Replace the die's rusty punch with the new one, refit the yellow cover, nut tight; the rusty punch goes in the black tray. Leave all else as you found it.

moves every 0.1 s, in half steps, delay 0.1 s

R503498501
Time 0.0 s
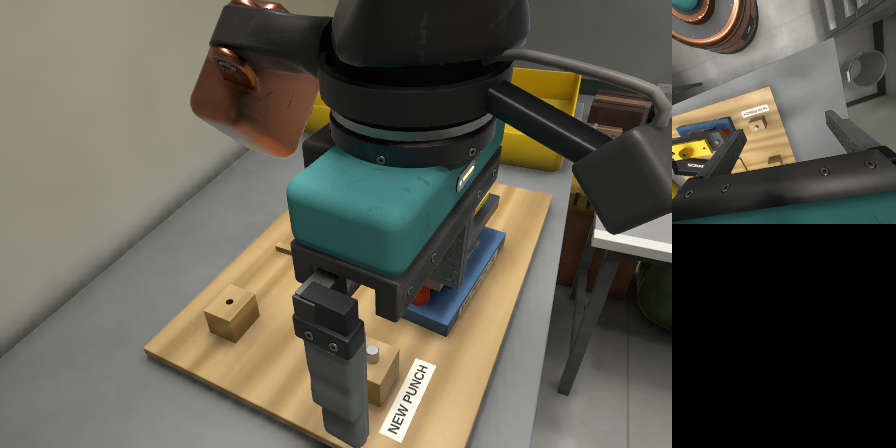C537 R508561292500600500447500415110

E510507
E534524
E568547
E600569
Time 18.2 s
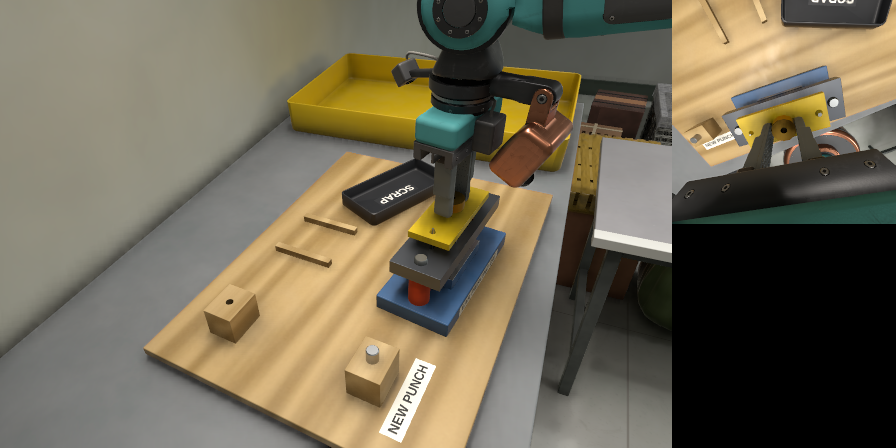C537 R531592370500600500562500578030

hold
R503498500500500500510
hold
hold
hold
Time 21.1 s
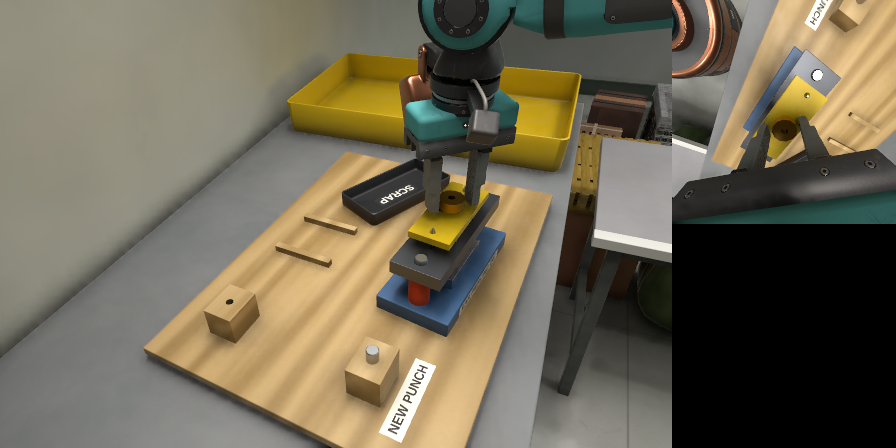C537 R531592370500600500400500495040

R502498500500650500500
R502496500500650500500
R502496499500650500500
R502496499500650500500
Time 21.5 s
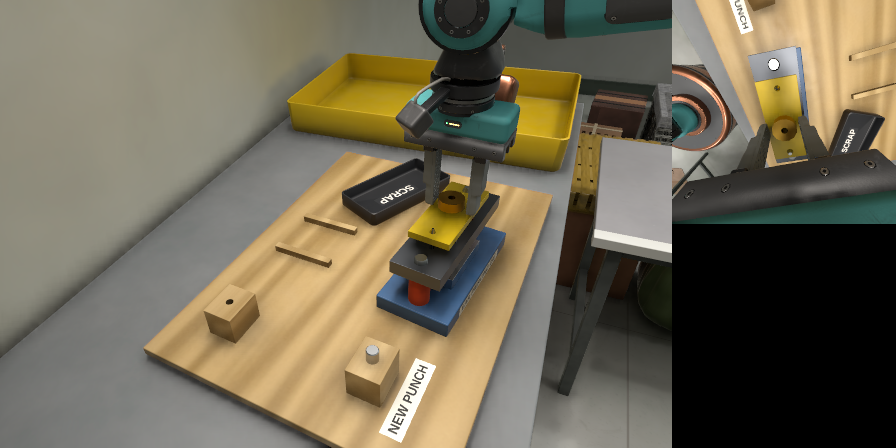C537 R531592370500600500426500567040

R501498499500648500500
R501498498500648500500
R502498501500628500500
R502498500500588500500
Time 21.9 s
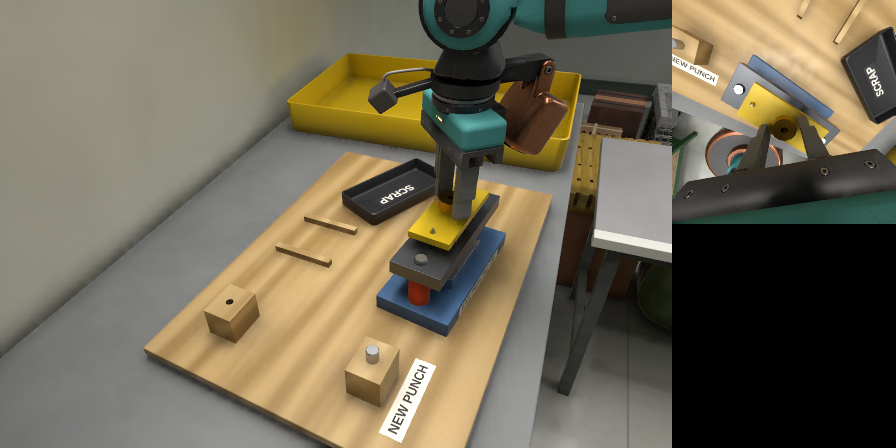C537 R531592370500600501494499600040

hold
hold
hold
R502498500500502500500
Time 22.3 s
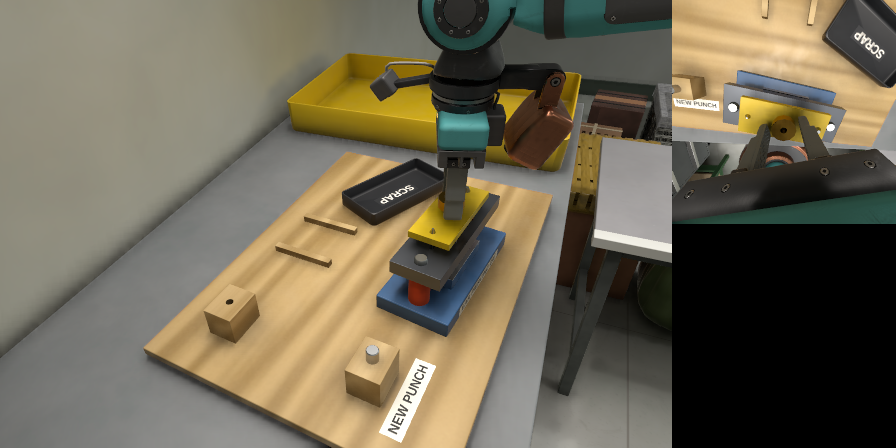C537 R531592370500600500514499599040

hold
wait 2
R502498498500500500486
hold
hold
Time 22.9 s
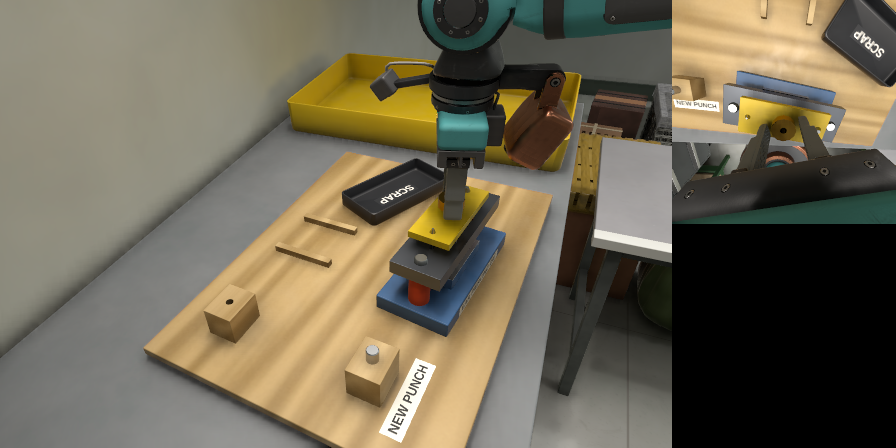C537 R531593370500600500515500599030

hold
R502498500500488500500
R502498500500466500495
R502496500500434500500
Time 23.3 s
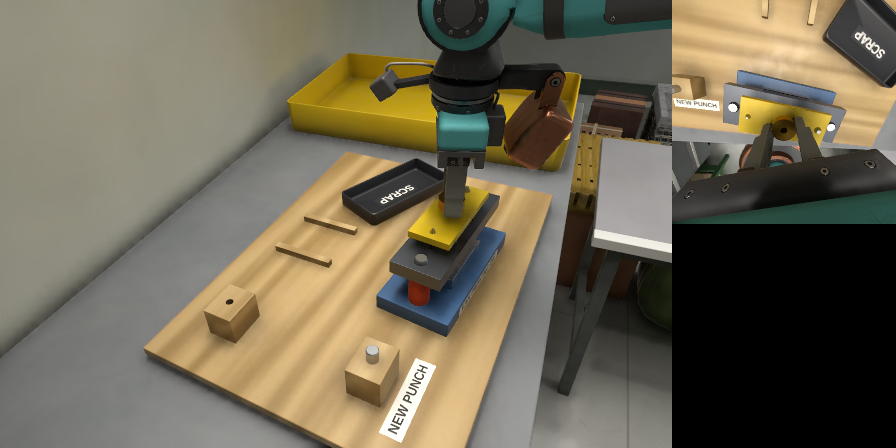C537 R531593370500600500510500600030

R502496500500400500500
R502496500500376500500
R502496500500360500500
R502496499500354500500
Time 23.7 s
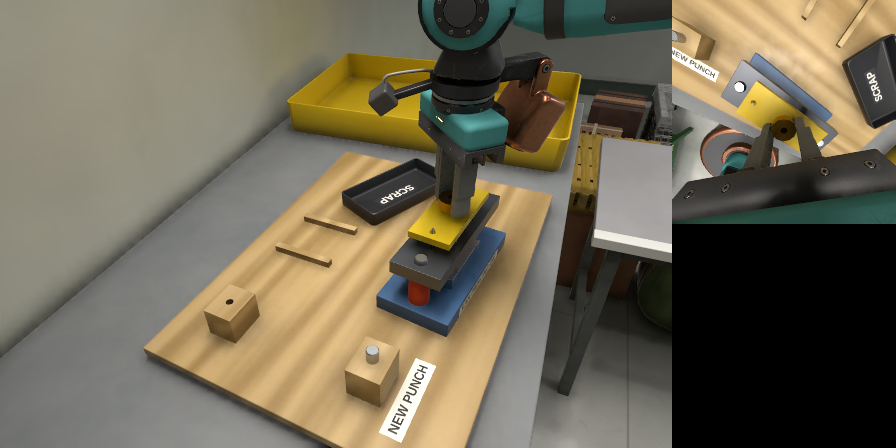C537 R531592370500600500454500589030

R503496499500352500500
R501496498500352500500
R502496499500352500500
R504496498500350500500
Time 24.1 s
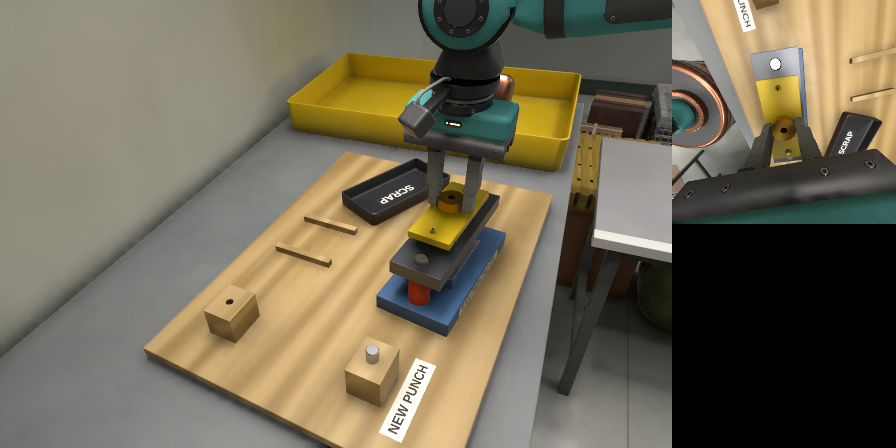C537 R531592370500600500405500530030

R504496499500350500500
R504496498500350500500
R504496498500350500500
R504496499500352500500
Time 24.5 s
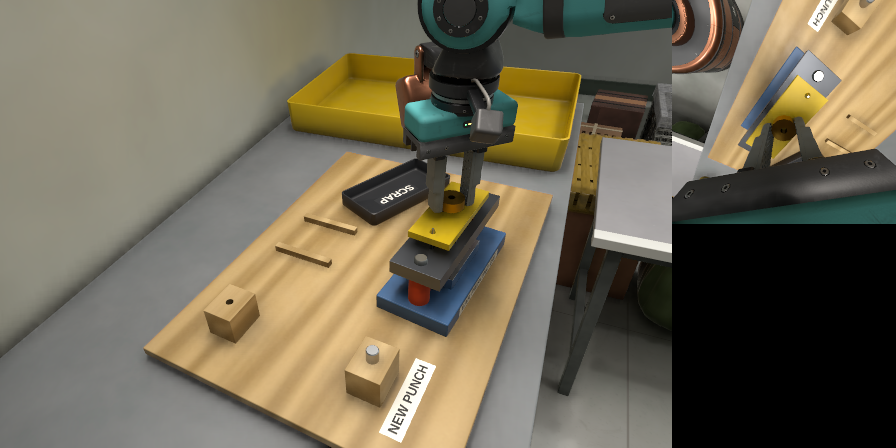C537 R531592370500600500412500453030

R504496497500352500500
R504496498500352500500
R504496499500350500500
R504496498500350500500
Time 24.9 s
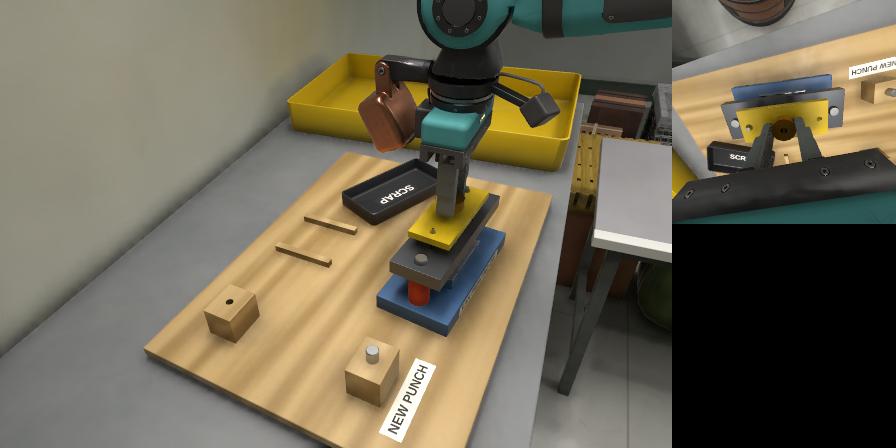C537 R531592370500600500471500404030

R504496499500350500500
R504496500500350500500
R504496498500350500500
R504496499500350500500
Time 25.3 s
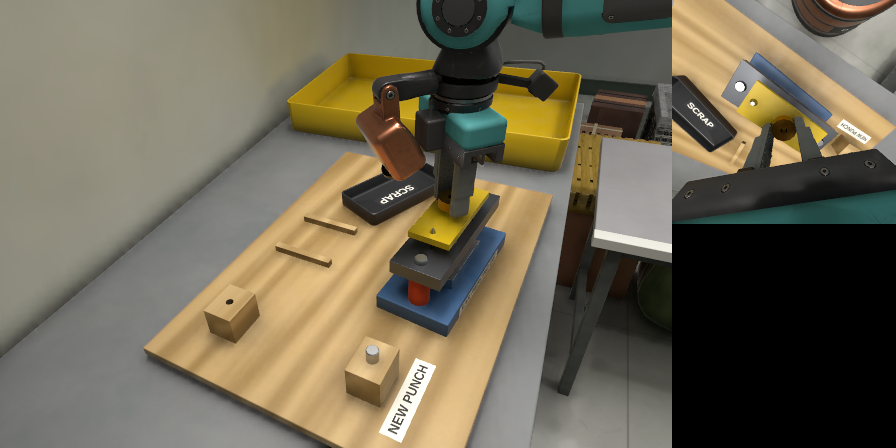C537 R531592370500600500548500412030

R504496500500352500500
R504496501500352500500
R506496501500352500500
R504496500500350500500
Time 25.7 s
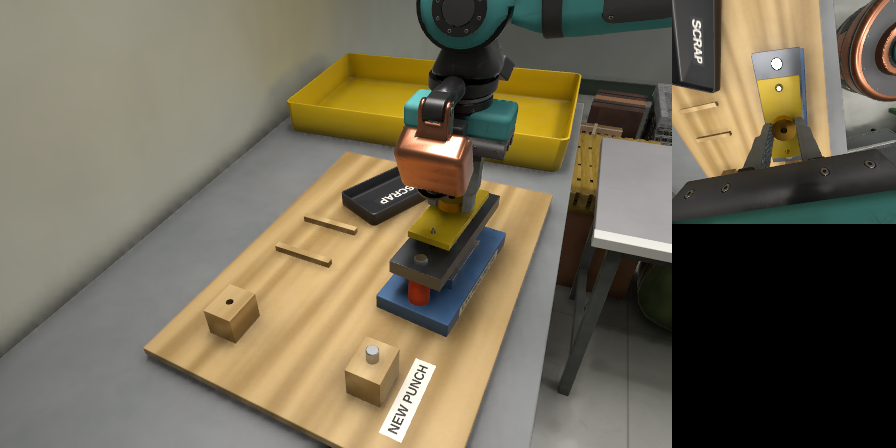C537 R531592370500600500596500472030

R504496501500350500500
R504496502500350500500
R504496500500350500500
R504496501500370500500
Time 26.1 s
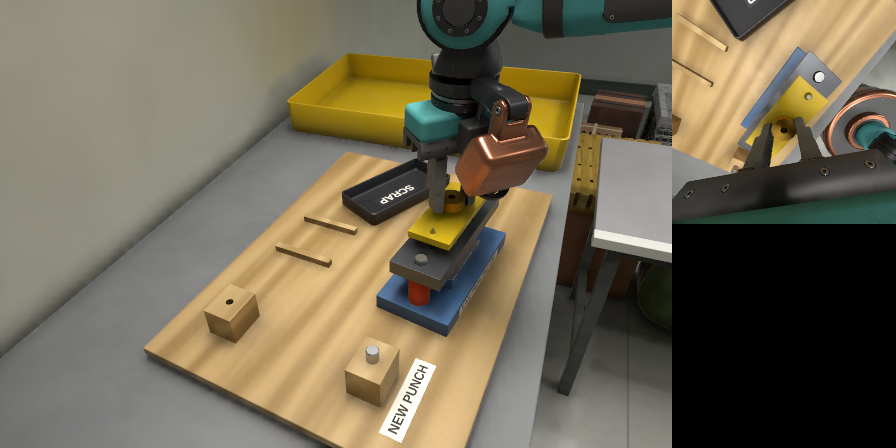C537 R531592370500600500587500549030

R502496501500412500500
hold
R503496500
hold
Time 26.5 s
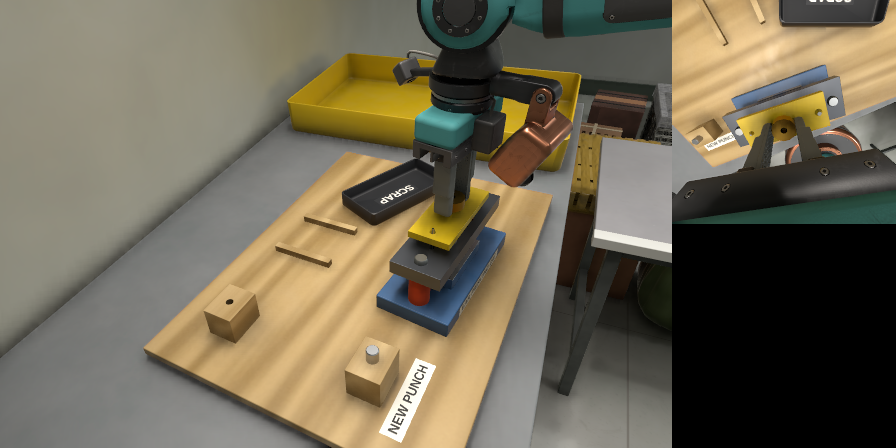C537 R531592370500600500563500578030

hold
hold
R503496500500500500510
hold
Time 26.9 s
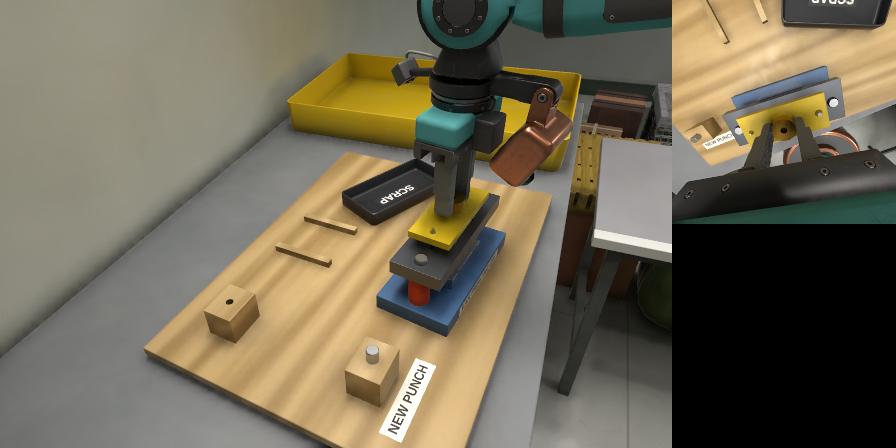C537 R531592370500600500562500578040

hold
hold
R502498499500512500500
R502498499500536500500
R502498499500568500500
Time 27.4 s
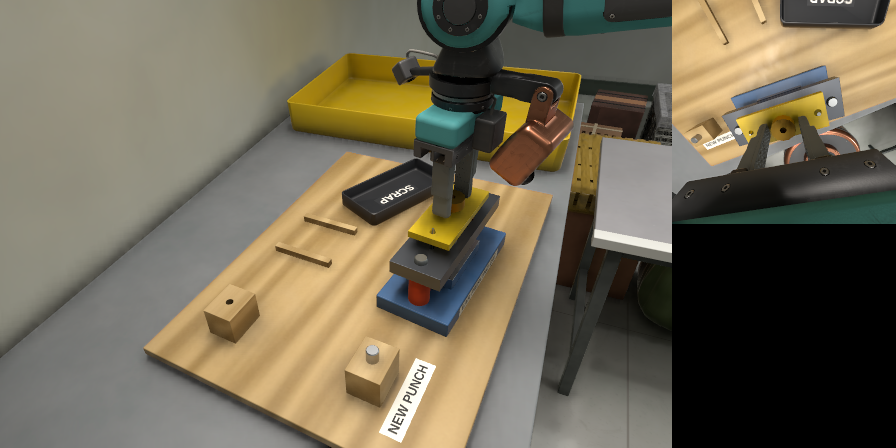C537 R531592370500600500566500575040

R501498499500602500500
R503498500500628500500
R502498501500644500500
R502498501502650501500
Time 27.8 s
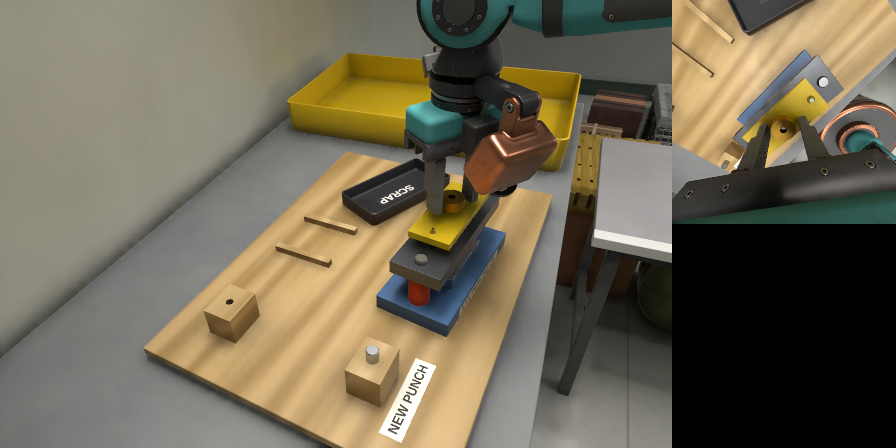C537 R531592370501600500597499525040

R502498500502652500500
R502498498500654500500
R502498498500654502500
R502498499501654502500
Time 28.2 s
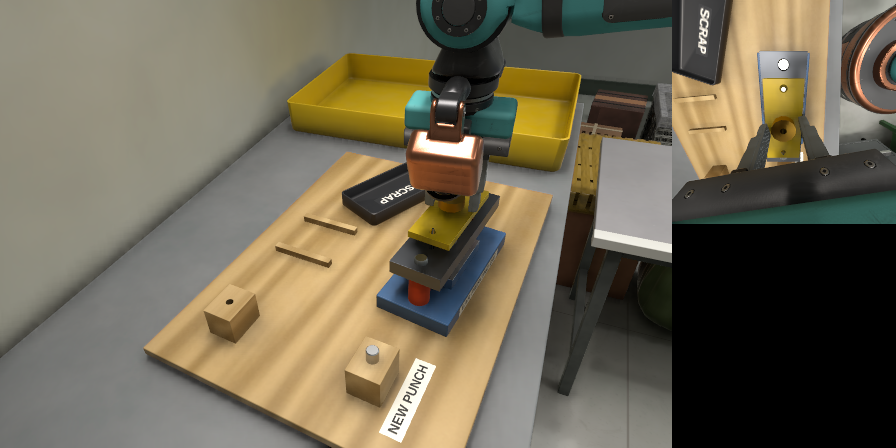C537 R531592370501600500585499447040

R502498499501654502500
R503496500500654500500
R503496499500654500500
R503496499500654500500
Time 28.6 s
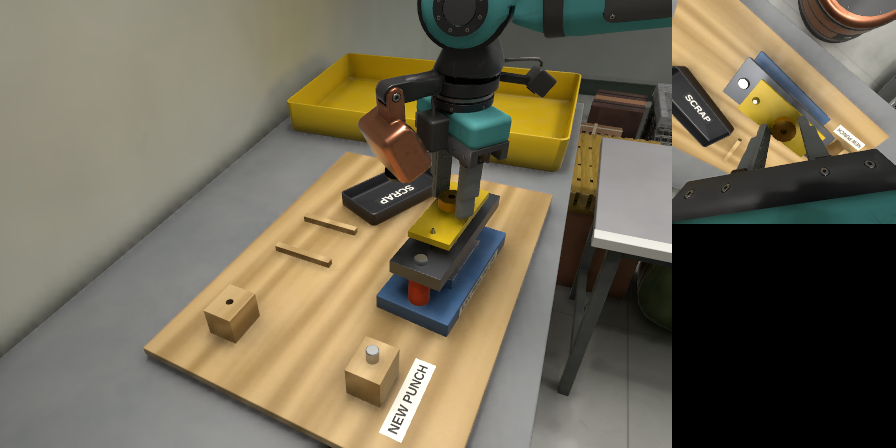C537 R531592370500600500519500402040

R502498498500654500500
R502498500500654500500
R502498500500654500500
R500498500500652500500
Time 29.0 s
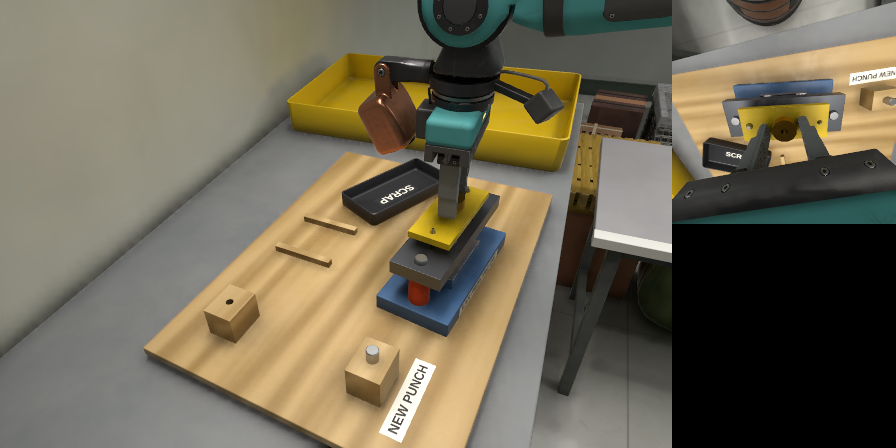C537 R531592370500600499442500419040

R502498499503652500500
R501498499503654500500
R503498499500654500500
R503498499500654500500
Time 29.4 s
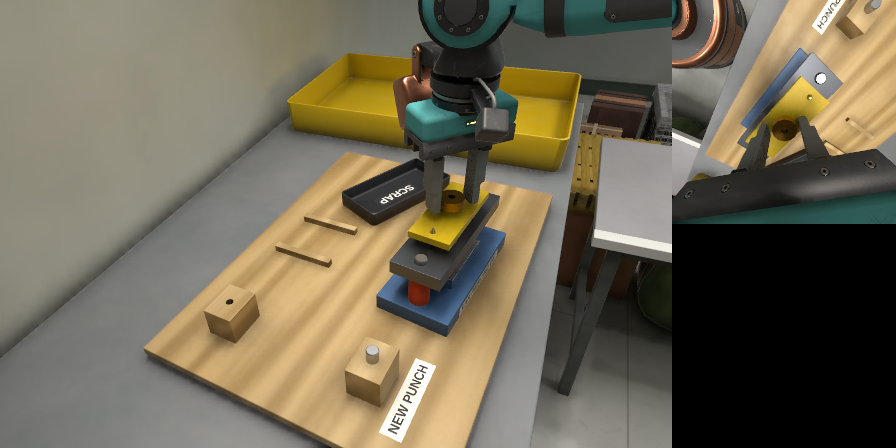C537 R531592370500600500401500487040

R502498500500654500500
R502496500500632500500
R502496499500590500500
R502498499500548500500
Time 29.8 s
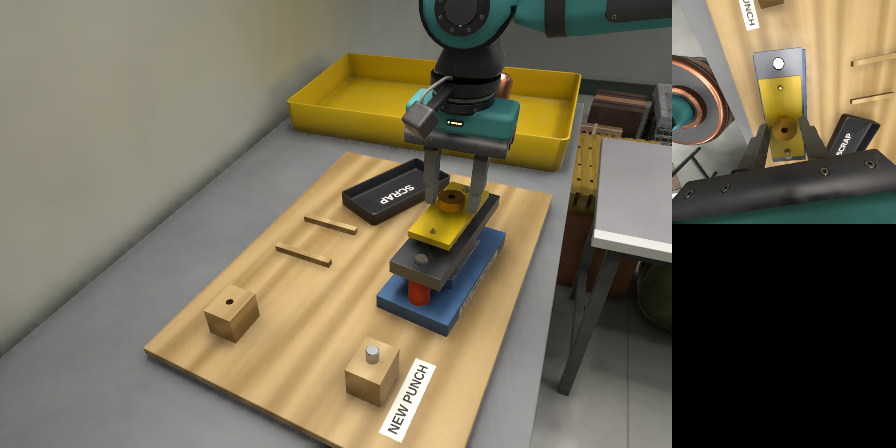C537 R531592370500600500417500555040

R502498499
hold
hold
hold
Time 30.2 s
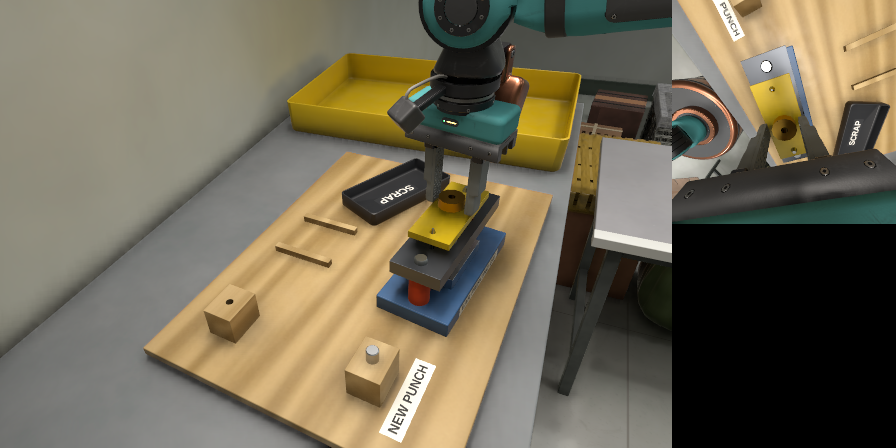C537 R531592370500600500422500562040

hold
R502498499500500500486
hold
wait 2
R502498499500488500495
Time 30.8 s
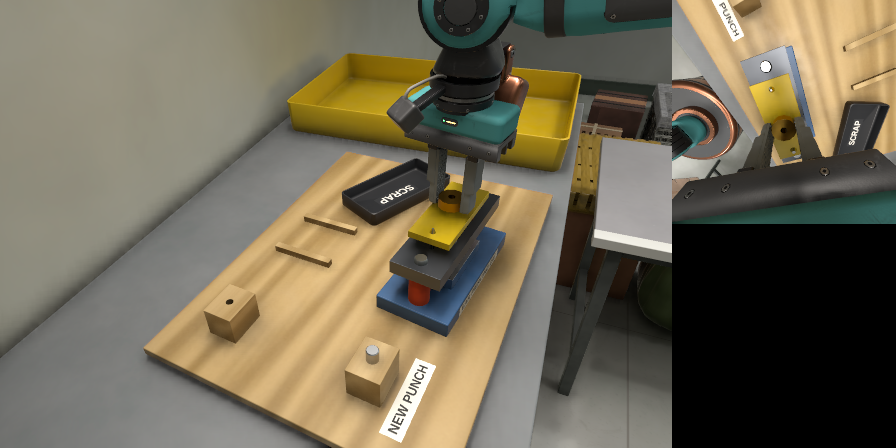C537 R531592370500600500422500562030

R502498499500464500500
R502498499500430500500
R502498499500394500500
R503498498500368500500
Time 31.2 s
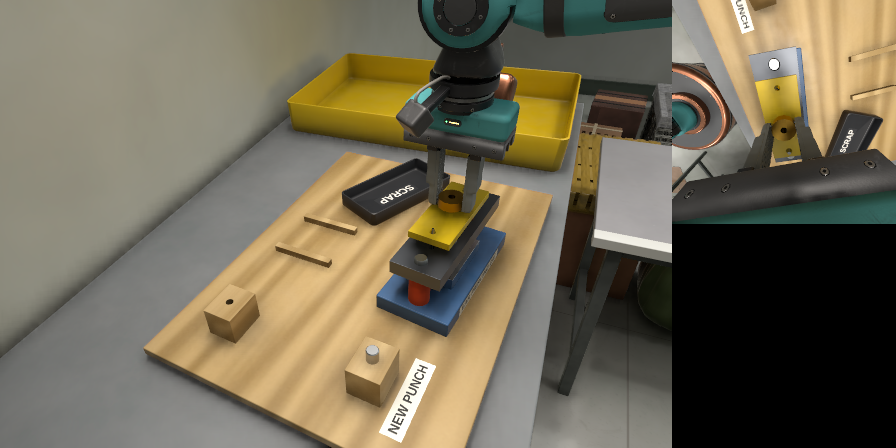C537 R531592370500600500407500537030

R504498499500354500500
R504498497500348500500
R504498498500346500500
R504498499500346500500
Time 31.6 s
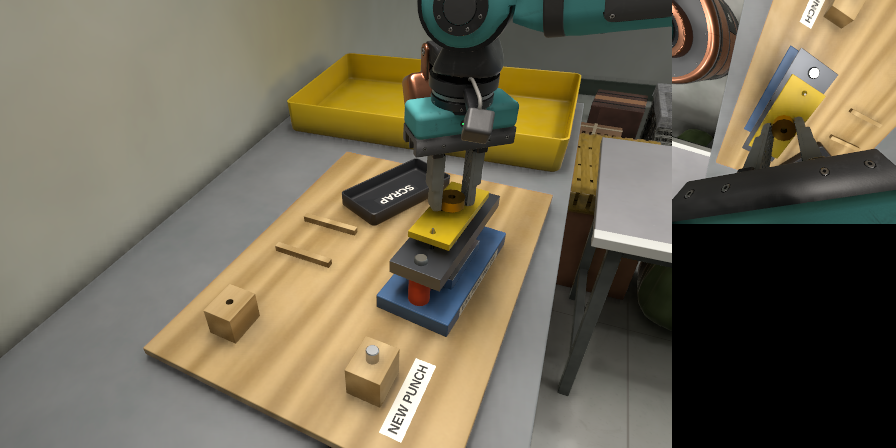C537 R531592370500600500408500461030

R503498497500346500500
R504498498500346500500
R504498499500344500500
R504498500500344500500
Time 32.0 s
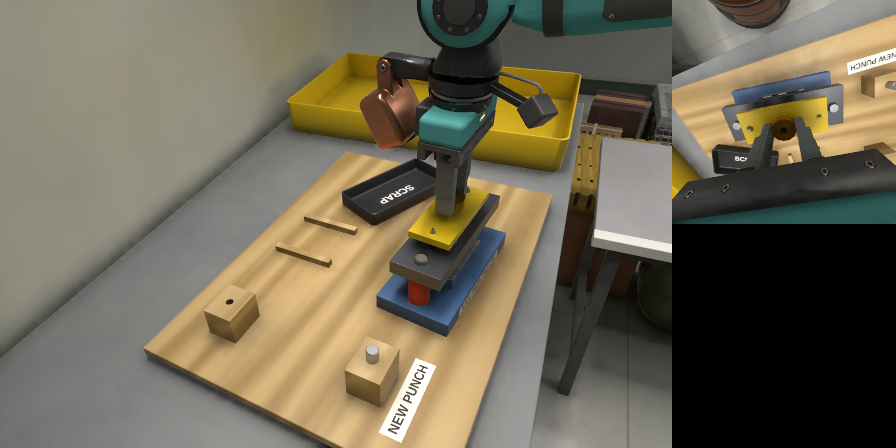C537 R531592370500600500466500406030

R504498499500344500500
R504498499500344500500
R504496500500344500500
R504496499500344500500
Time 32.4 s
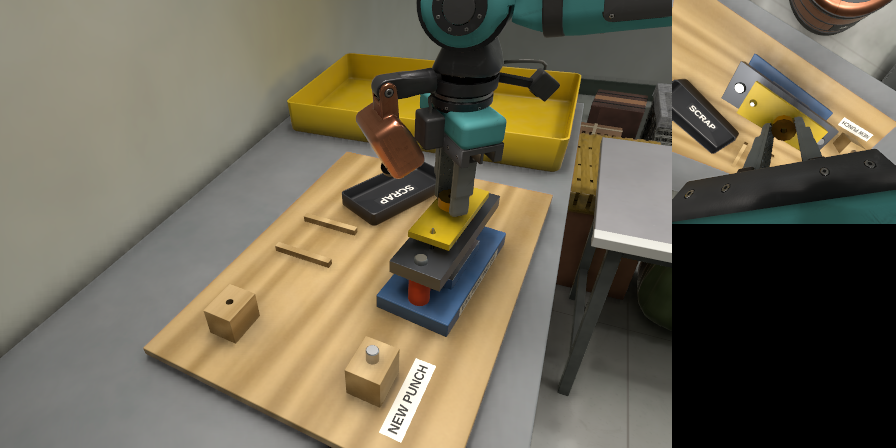C537 R531592370500600500546500411030

R504496500500346500500
R504496501500346500500
R504496499500346500500
R504496500500344500500
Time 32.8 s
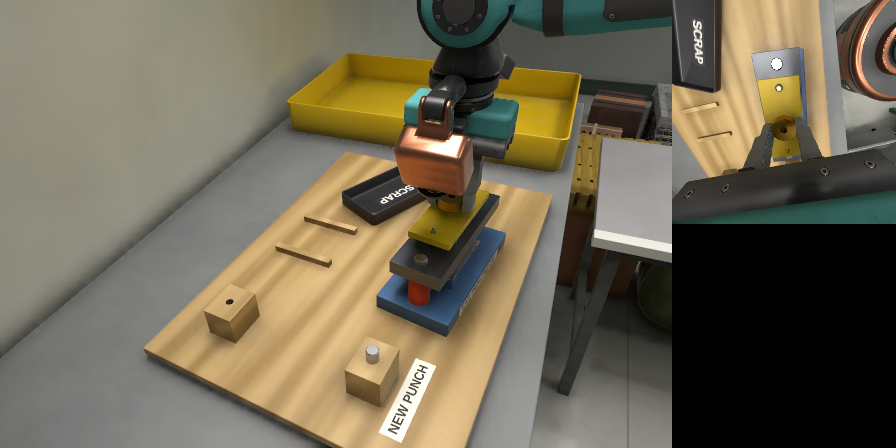C537 R531592370500600500596500473030

R504496501500344500500
R504496500500364500500
R504492501500408500500
hold
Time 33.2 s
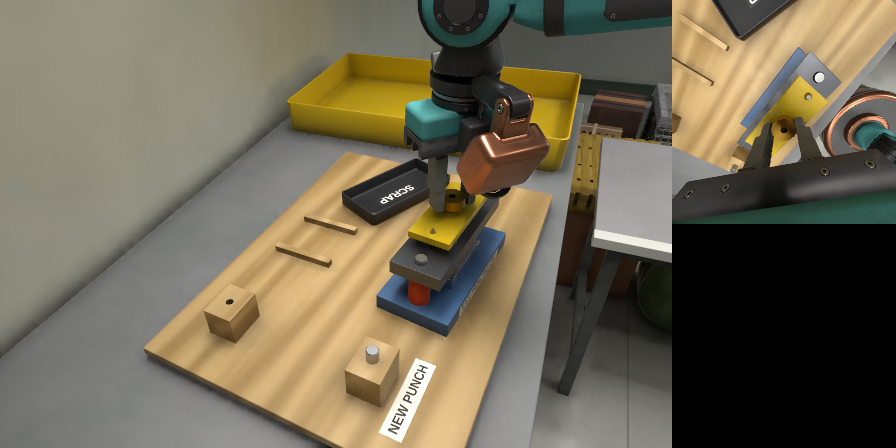C537 R531592370500600500590500544030

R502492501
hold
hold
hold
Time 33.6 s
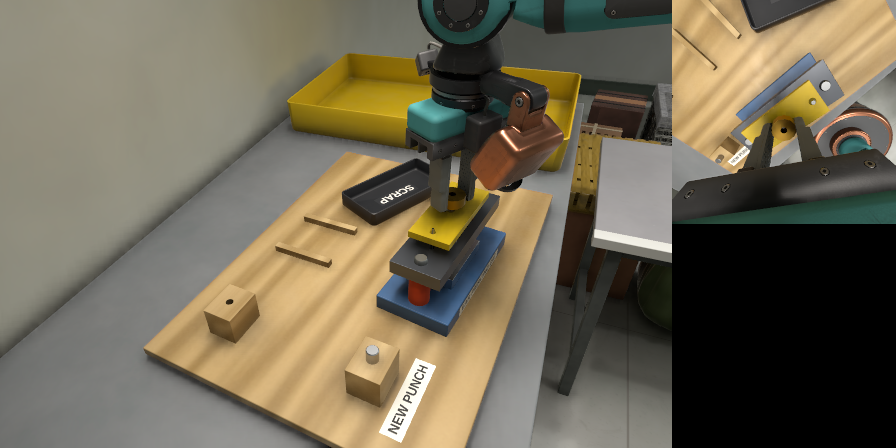C537 R531591370500600500586500551030

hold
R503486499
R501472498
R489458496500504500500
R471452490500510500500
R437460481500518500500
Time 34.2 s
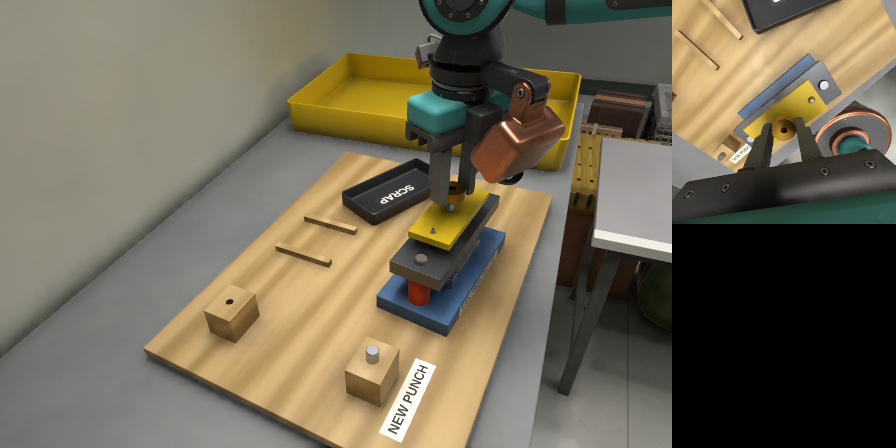C537 R530587370500600500586500551030

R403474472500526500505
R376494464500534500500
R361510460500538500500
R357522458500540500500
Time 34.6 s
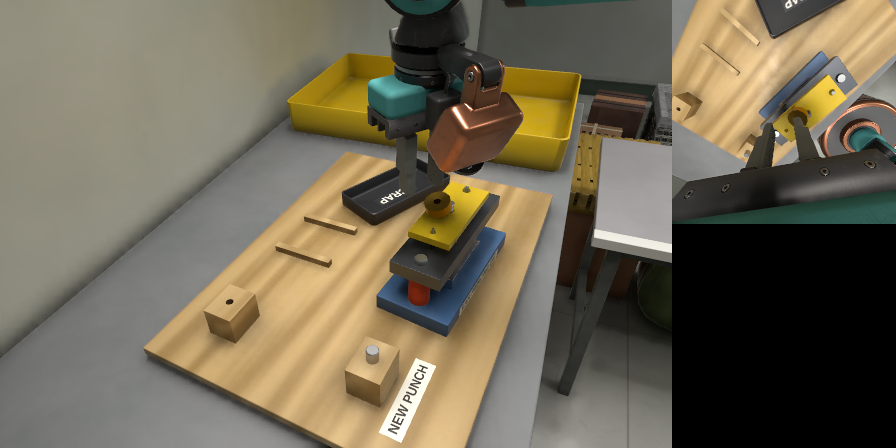C537 R516584366501600500592499538026

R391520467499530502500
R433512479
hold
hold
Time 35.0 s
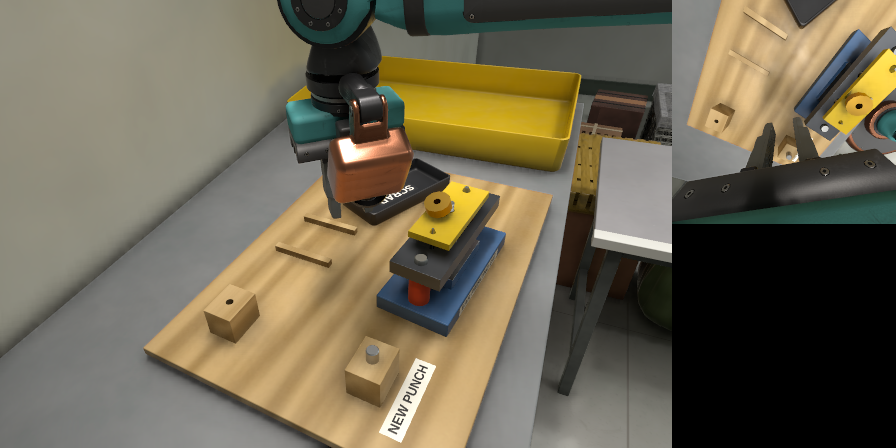C537 R499587361501600500597499523026

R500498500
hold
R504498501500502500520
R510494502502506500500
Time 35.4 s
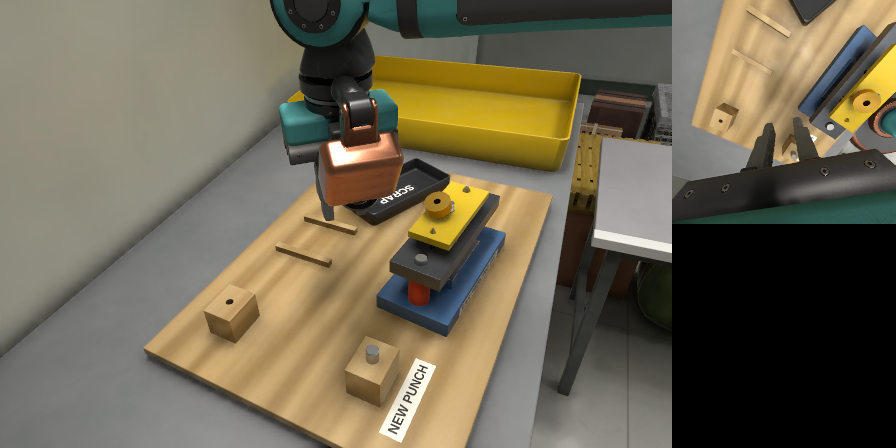C537 R499587361500600500597500523030

R516492504502510500500
R521492505504520501500
R527492508506528501500
R531492510510538502500
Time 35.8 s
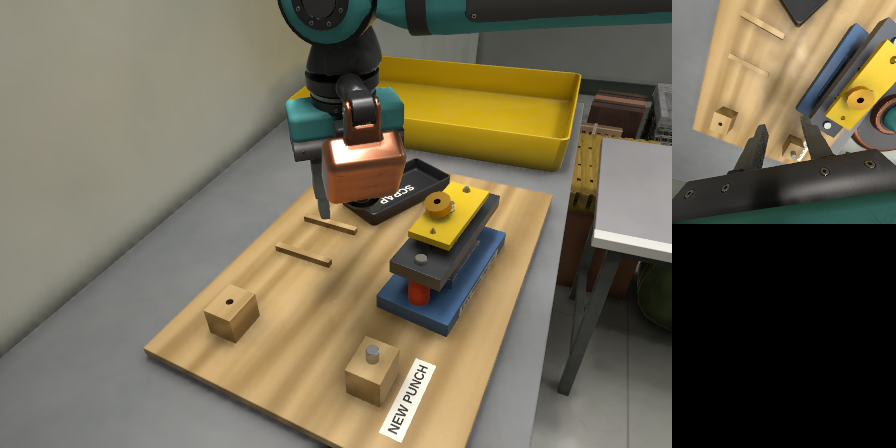C537 R501586361500600501599500515046

R535490511512544502500
R537488510512548501500
R538488509512548500500
R536488511512548498500
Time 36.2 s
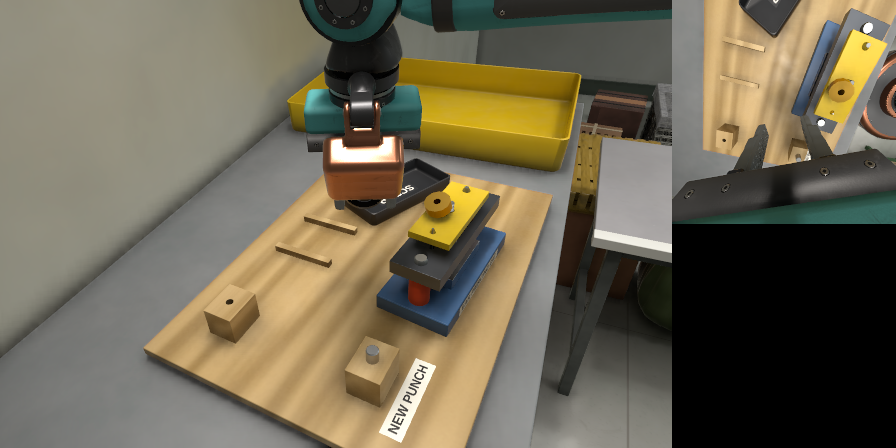C537 R506585363501600507600500491046

R537490511512548497500
R538488510512548496500
R537488510512548497500
R538488510512550497500
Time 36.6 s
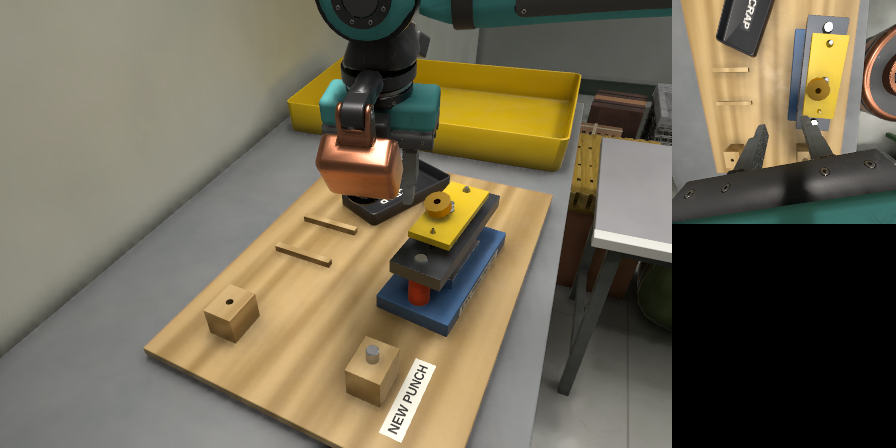C537 R511584364505599513594500466046

R538490510511550496500
R537490510510550493500
R537490510510548493500
R539492509509548492500
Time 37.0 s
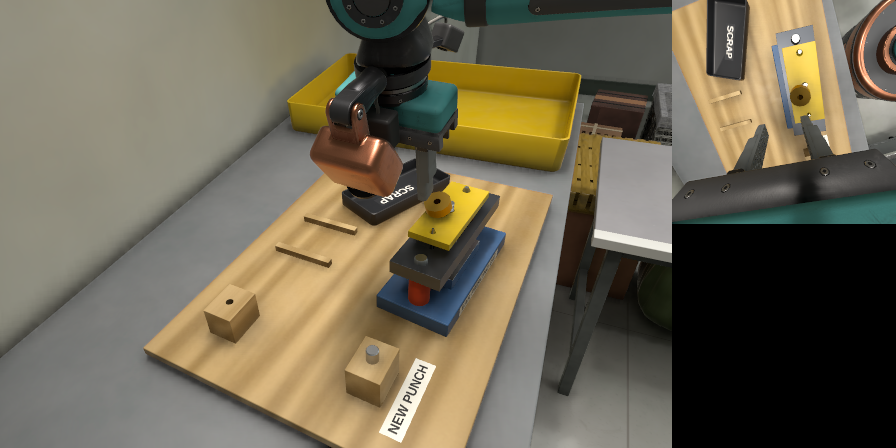C537 R517583366512598516581500442046

R539492509508548494500
R542494510508548494500
R539496510507548493500
R536500509507546490500
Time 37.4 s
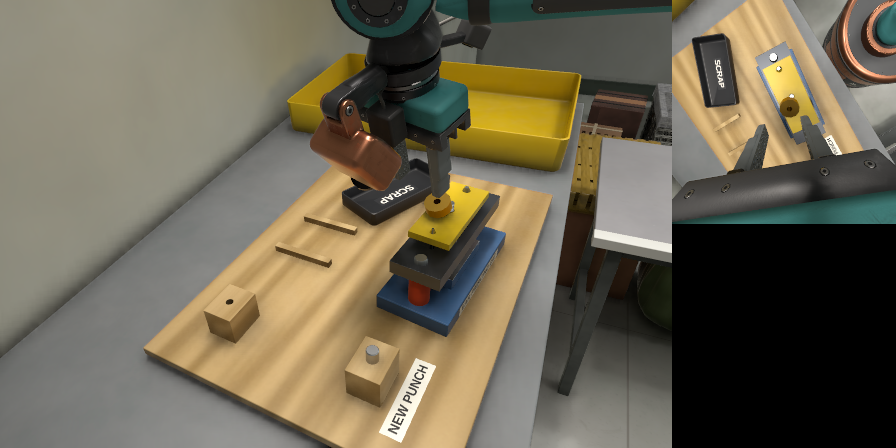C537 R523582367519597516564500423046

R530504507505540491500
R525508506505532494500
R518512505503522495500
R512508503502514497500
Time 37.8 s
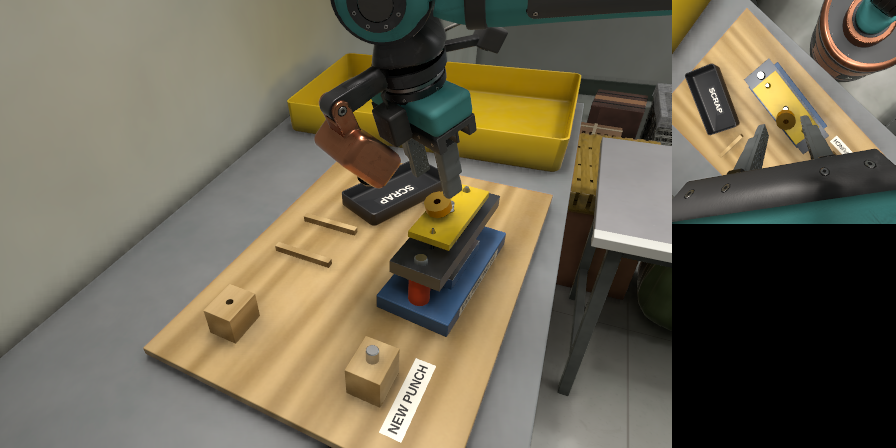C537 R526583368526595515548500412046

hold
hold
hold
hold
R503508499501500498500
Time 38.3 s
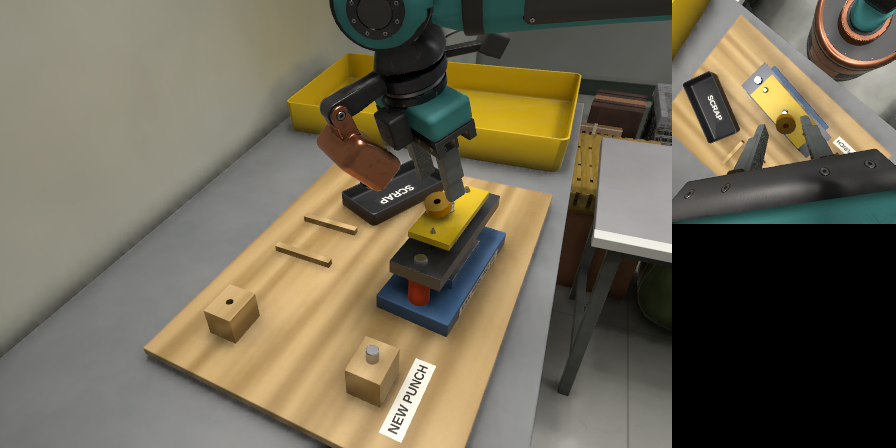C537 R527584369528595514546500411046

R504520500503500495500
R504532500504500493500
R504538500505500491500
R503536499
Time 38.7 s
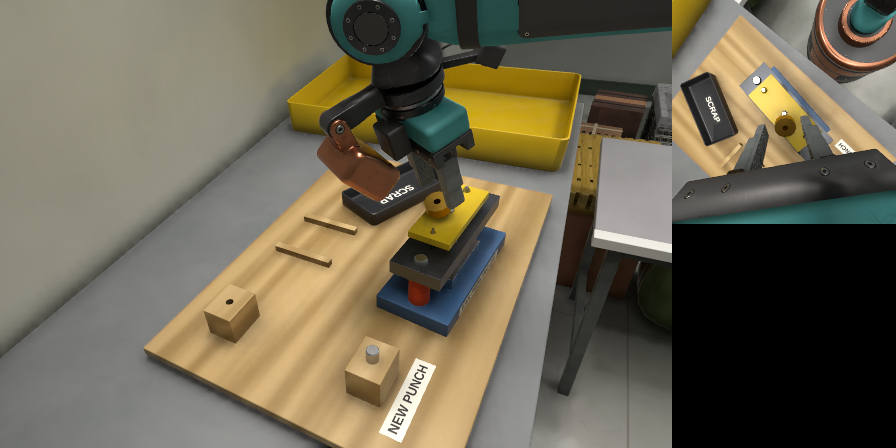C537 R527588369531594516546500411046

R503532499
R502520501
hold
hold
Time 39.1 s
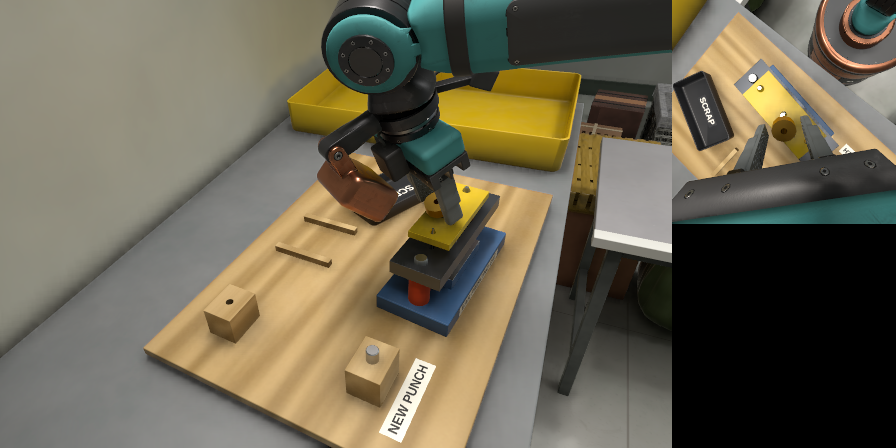C537 R527592369532593516546500411046

hold
R503498499
hold
R503498499500500500480
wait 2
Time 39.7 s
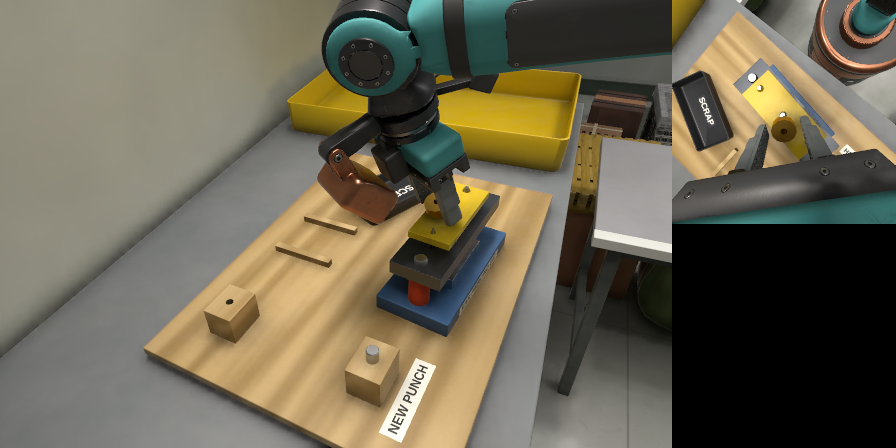C537 R527593368532593516546500411030

hold
hold
R502498501500500500494
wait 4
R504498502
hold
hold
R504486500
R503474499
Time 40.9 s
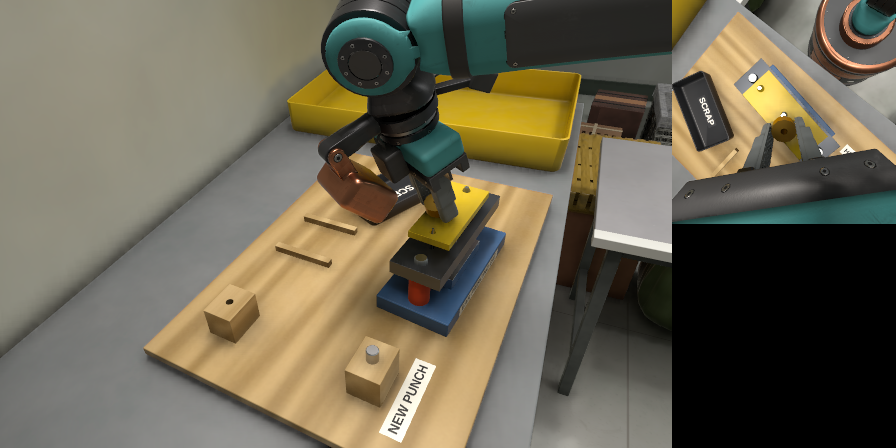C537 R527593369532593516546500411030

R493458496498498504500
R475452492497496505500
R443458484495492509500
R411472476494488512500
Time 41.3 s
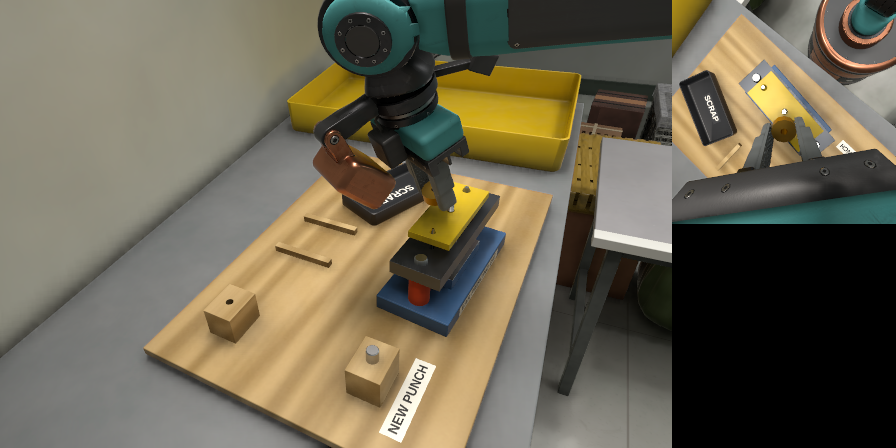C537 R524586368530594516547500412030

R384492467492486516500
R366508462490484517500
R359520460489482519500
R356530459489480519500
